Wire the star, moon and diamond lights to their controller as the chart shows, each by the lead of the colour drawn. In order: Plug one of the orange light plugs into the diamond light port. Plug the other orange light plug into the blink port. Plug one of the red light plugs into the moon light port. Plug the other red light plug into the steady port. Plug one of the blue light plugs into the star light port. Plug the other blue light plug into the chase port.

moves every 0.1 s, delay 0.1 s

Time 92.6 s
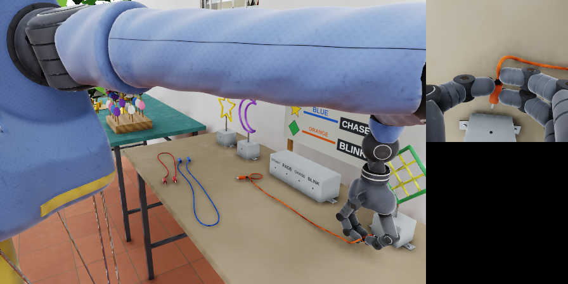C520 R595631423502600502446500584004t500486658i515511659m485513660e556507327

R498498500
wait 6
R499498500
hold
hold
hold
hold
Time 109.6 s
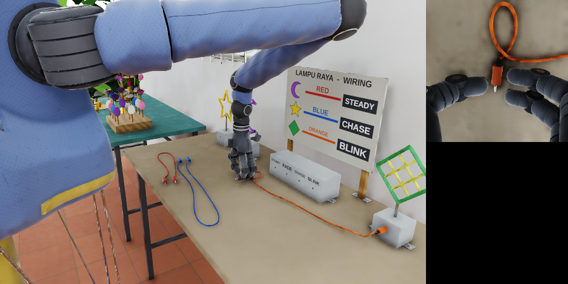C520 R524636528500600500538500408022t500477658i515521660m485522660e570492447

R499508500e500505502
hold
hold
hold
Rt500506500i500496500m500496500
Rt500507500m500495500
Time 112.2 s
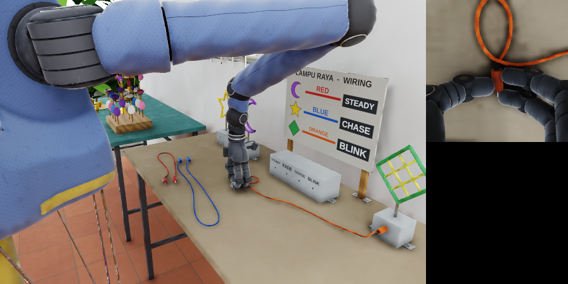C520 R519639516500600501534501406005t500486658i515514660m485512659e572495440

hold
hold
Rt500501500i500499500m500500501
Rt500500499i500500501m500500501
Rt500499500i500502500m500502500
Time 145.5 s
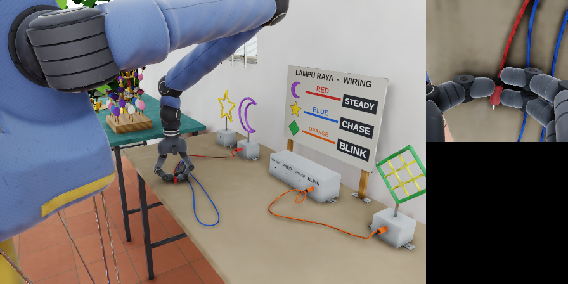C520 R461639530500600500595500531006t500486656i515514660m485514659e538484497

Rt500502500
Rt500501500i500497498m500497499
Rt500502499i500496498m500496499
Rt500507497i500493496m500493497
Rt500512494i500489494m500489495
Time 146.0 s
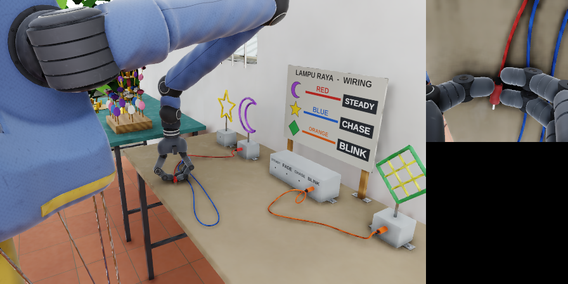C520 R461639530500600500595500531006t500485657i515514660m485514660e538484497

Rt500513493i500488493m500488494
Ri500488493
Rm500487494
R499496500
R499488500
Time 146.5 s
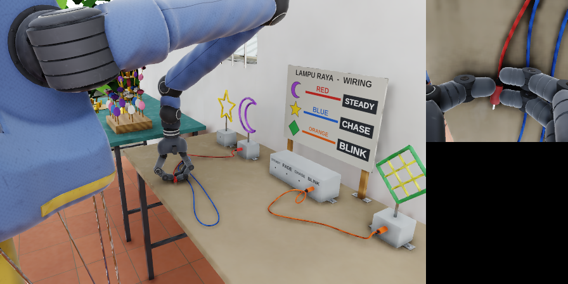C520 R461639530500600500595500531004t500486657i515512660m485514660e538484497

R499476501500501500500t500513493
R500460505499510500500
R501447511499521500500
R504443517500530500500e501463483
R506444521500535500500e501465483
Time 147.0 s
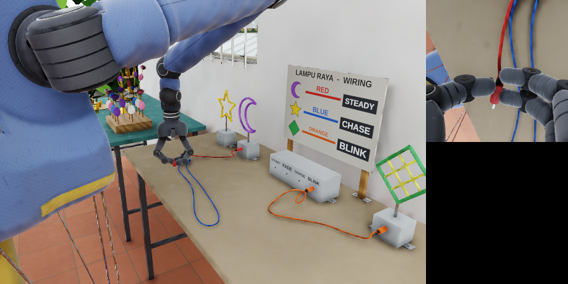C520 R462620534500600500599500511004t500487657i515512660m485514660e539473493

R507444525499540500500e501470484
R508445527499543501500e501475484
R509446528499546500500e500479487
R510447526499548500500e500480487
R515450523500548500500e503483484
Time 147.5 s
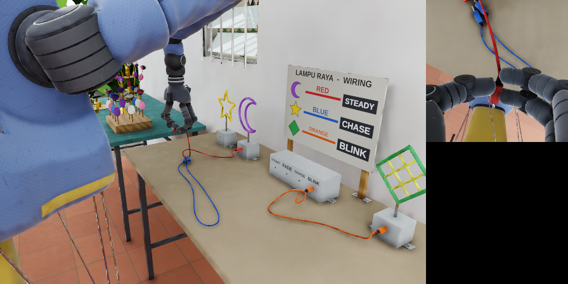C520 R467591547500600500578500438004t500487657i515512660m485514660e539456484

R524454519500548501500e508488480
R535464512500549501500e515495475
R544475504500549500500e519501472
R549485497500548500500e522507469
R551491493500548500500e524511467
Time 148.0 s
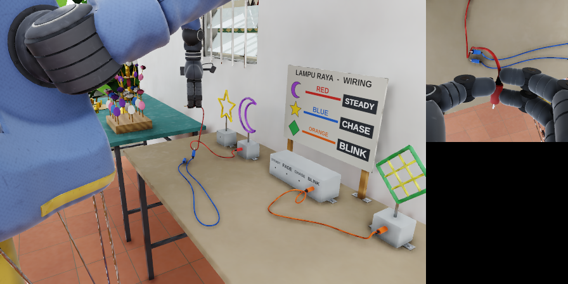C520 R484573554499600500499500400004t500487657i515512660m485514660e545450472

R550498490500548500500e518504469
R548504488500548500500e514499470
R543513484500548500500e517509471
R538524479500548500500e522524472
R530536476500548500500e523534476
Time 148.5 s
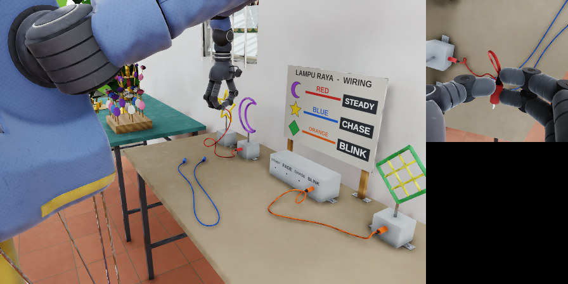C520 R510576548499600501421500438004t500487657i515512660m485514660e556453455

R522542474500548500500e522538478
R517546473500548499500e520539480
R515547473501548499500e518539480
R515549472501546499500e517540479
R516549471501544500500e515539477
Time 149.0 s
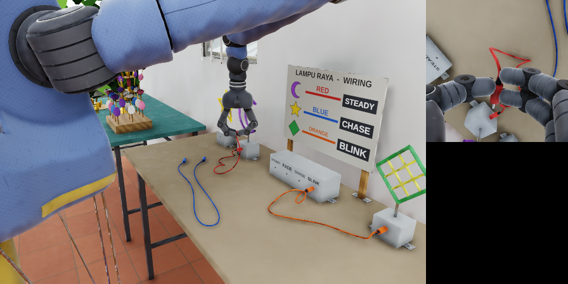C520 R523600534501600502403500523004t500487657i515512660m485514660e567472443

R517550472500541500500
R518548475500538500500
R522544482501533499500
R525537490501526499500
R522523498500515499500
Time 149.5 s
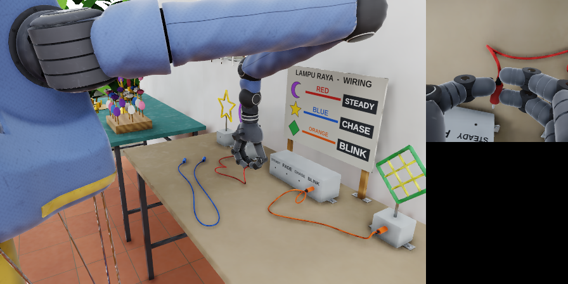C520 R534626522503600502440500580004t500487657i515512660m485514660e574492433

R515510503e502514496
R507502504
hold
hold
hold
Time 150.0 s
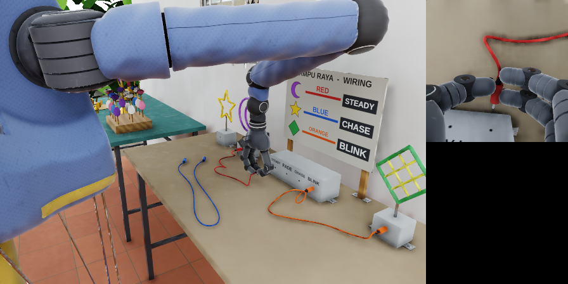C520 R540631523503600501447501585004t500487657i515512660m485514660e574498431

hold
R502498502
R506499504501499500500
R510499506501497499500e500499501
R513499507501497498500e500498502
R514499508501497498500e500499501
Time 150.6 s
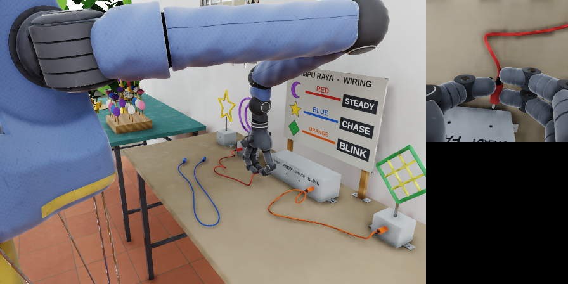C520 R543631524503600502445500584004t500487657i515512660m485514660e574498431

R514501507501498498500
R511498506
R507497504
R504498503
R503499502
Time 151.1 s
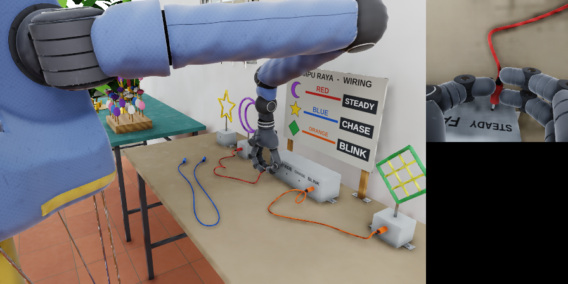C520 R549631528505600503443500582004t500487657i515512660m485514660e574497432

R502499502
R503498502
R503498503
R504498503
R504498503
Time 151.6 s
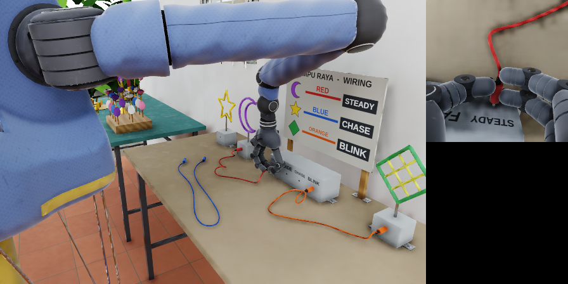C520 R551631529506600503443500582004t500487658i515512660m485513660e574498432

R504498503
R505498504
R506498504
hold
hold
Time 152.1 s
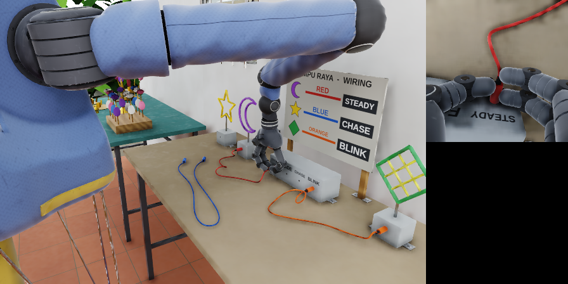C520 R553631530506600503443500582004t500487658i515512660m485513660e574498433

R501498501
R499498501
R498498500
hold
R498498500
hold
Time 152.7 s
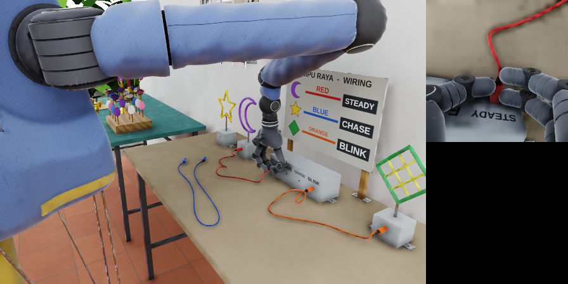C520 R553631530506600504443500582004t500487658i515512660m485513660e574498432

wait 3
R498497500
hold
Ri500487493m500487493
hold
hold
Rt500512493i500489494m500489494
Rt500504497i500497497m500497497
Rt500494500i500506499m500505499
Rt500490502i500509500m500508500
R498498500t500490502i500510500m500509500
Rt500494501i500506501m500506501
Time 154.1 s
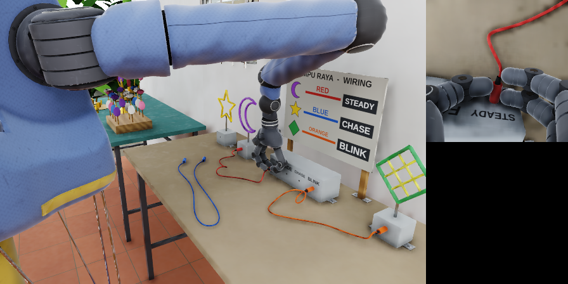C520 R553631530506600504443500582012t500482658i515516659m485517659e574498432

Rt500499499m500502500
hold
R497493499
R493484499e500491498
R482477504500497500500e498486505
